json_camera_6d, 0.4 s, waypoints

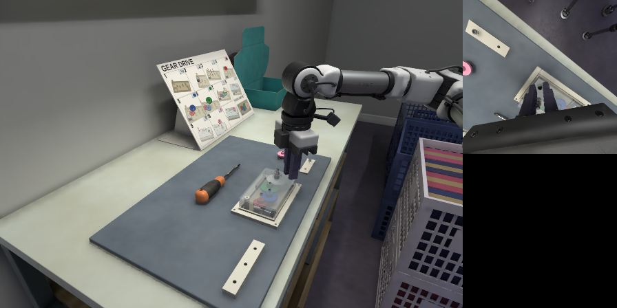R 145 44 671, 1 88 48, 34 45 -83, 14. Camera 418, 0 -88 -47
{"arm": {"position": [0.145, 0.044, 0.671], "rotation": [0.940, -0.167, 0.296, 0.340, 0.446, -0.828], "gripper": 0.014}}

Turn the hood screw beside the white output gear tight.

{"arm": {"position": [0.145, 0.044, 0.671], "rotation": [0.301, -0.457, 0.837, 0.954, 0.142, -0.265], "gripper": 0.014}}
